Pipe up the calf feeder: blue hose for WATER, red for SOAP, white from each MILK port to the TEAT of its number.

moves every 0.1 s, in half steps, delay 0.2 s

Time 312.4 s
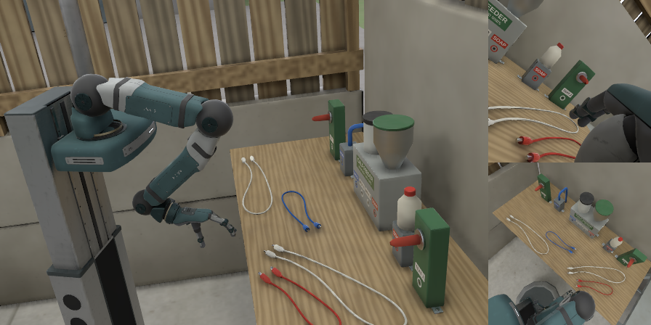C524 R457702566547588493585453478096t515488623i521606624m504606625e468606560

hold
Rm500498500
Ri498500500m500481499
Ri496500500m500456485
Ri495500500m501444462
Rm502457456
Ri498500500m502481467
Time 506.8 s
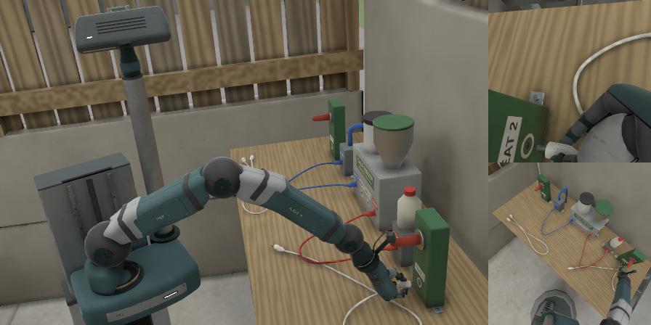C524 R584724522566552554501572430003t516534624i516558626m507545563e473628514

hold
R500500500
hold
R503500501
R505500502501502502500
R508500503
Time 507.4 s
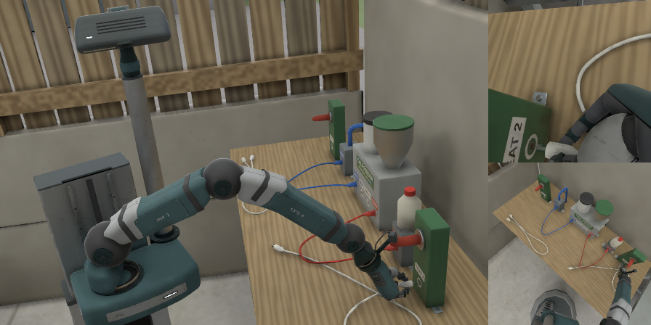C524 R584723522566552554501572430003t516534624i516558626m507545563e473628514

R510498502
R509498500
R509498500
R506500499
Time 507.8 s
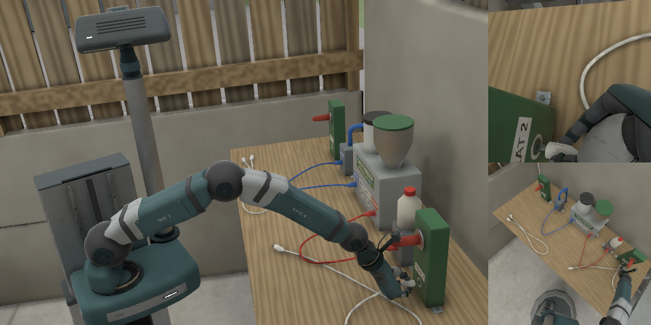C524 R586723523566552554500572431003t516534624i516558626m507545563e474630514

hold
hold
R505498502
R507498501
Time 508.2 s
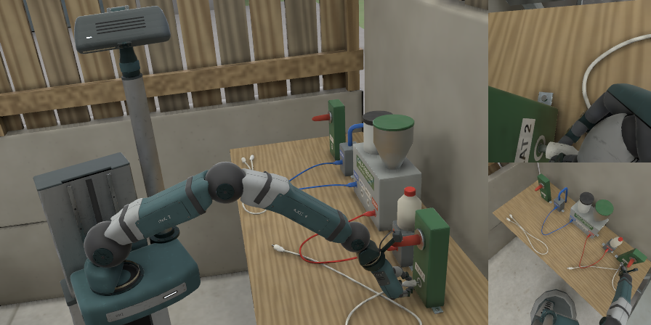C524 R587723522566552554499572431003t515534624i516558626m507545563e474631514

R510498502
R510496502
R513496503
R513496503
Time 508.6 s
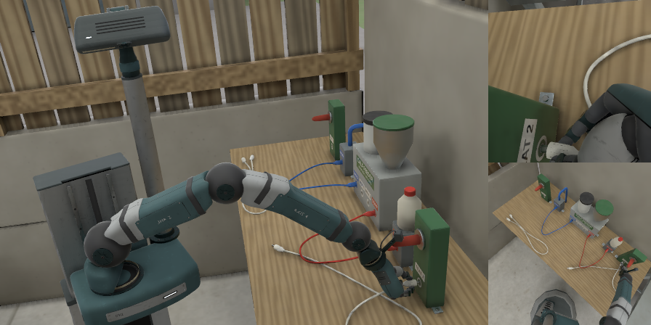C524 R587723522566552554499572431003t515534624i516558626m507545563e475631514

R511498504
hold
hold
Rt506537481i509462477
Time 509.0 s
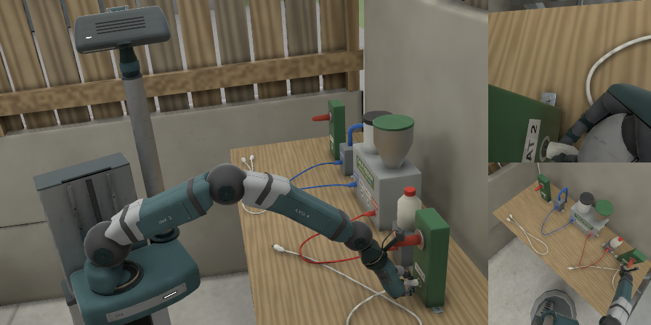C524 R588723523566552554499572431003t515534624i516559626m507545563e475632515

R510496502t506540478i509459474
R513496503t506541477
R515494504t507541477i510458473
R519494506501500497500
R521492507t508539479
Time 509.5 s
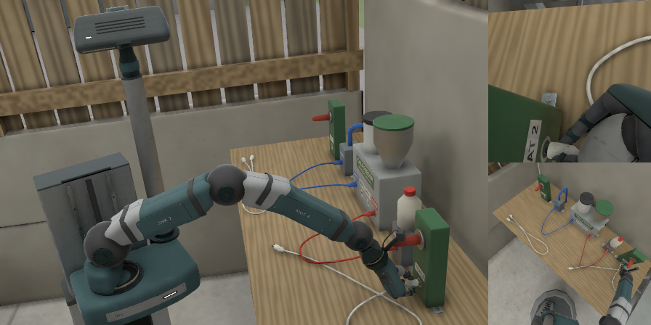C524 R589723522566553554499572431001t513536623i515560626m507545563e475633514

R523492506t508538479
R526492507
R523492506
hold
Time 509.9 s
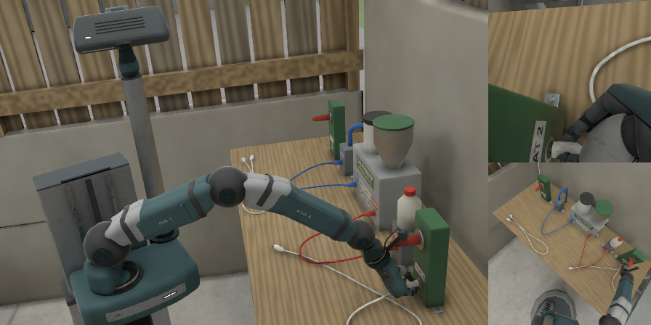C524 R590723523566553554498572431000t509540622i515563626m507545563e476634515

hold
R512494507
R506492508
R506492508
hold
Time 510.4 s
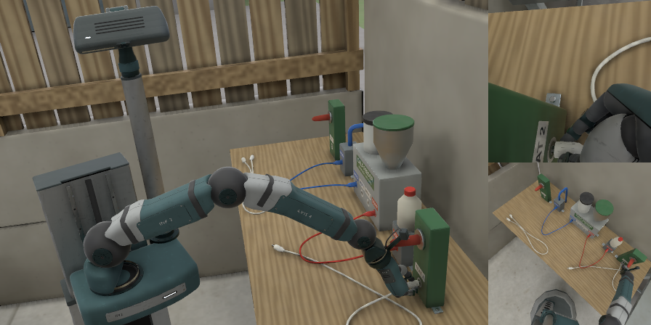C524 R590722523566553554498572431000t509540622i515563627m507545563e475633515

R511492508
R515492508
R520492508
R522492509
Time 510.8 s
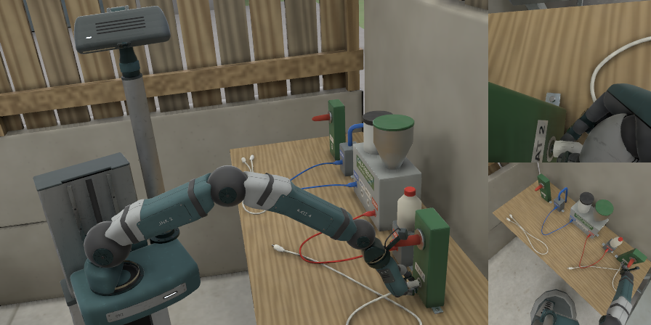C524 R590722523566553554498572431000t510541622i515564627m507545563e476634515

hold
hold
hold
R512494507
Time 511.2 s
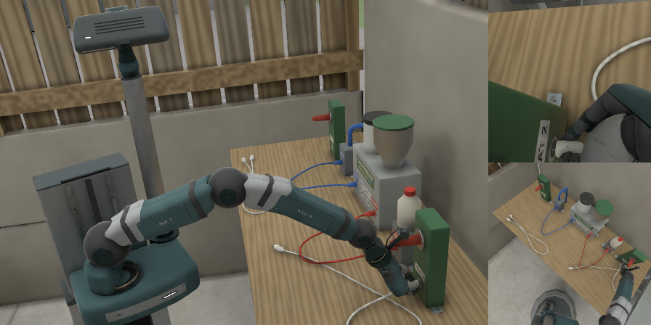C524 R590722523566553554498572431000t508542621i515565627m507545563e476634515

R508494507
R504494507
R499494507t509526487i508461482
R499494507t502509496i502486496
Rt499499500i500501500
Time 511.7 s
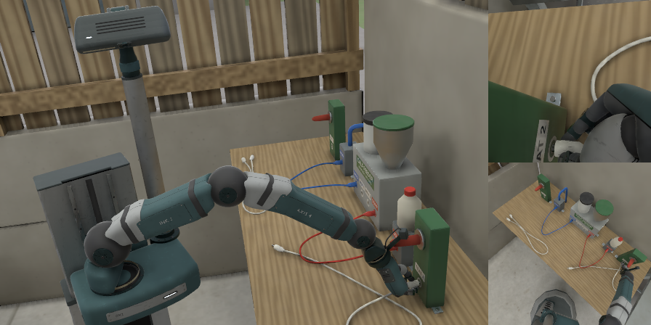C524 R590722523566552554499572431000t510541621i515565627m507545563e475633515

Rt498498500i500503500
Rt499496500i500504500
Rt502489501i500503498m500498503
Rt504489502i500501498m500497505
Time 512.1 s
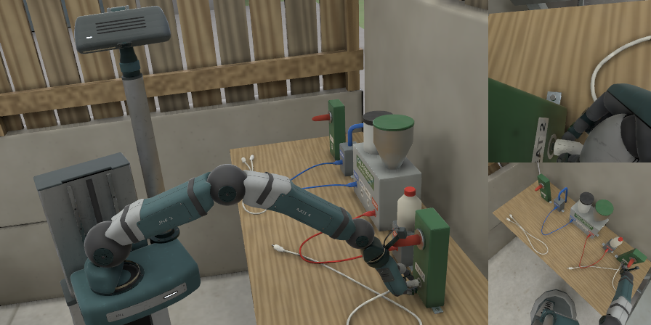C524 R590721524566552554500572431003t509539622i514569627m507545563e475632515

Rt505491502i501499498m500499509
R497500499i501497499
R489504496503504492500t502498501m499501506
R482506495506510486500t501499501i500496500m500500502
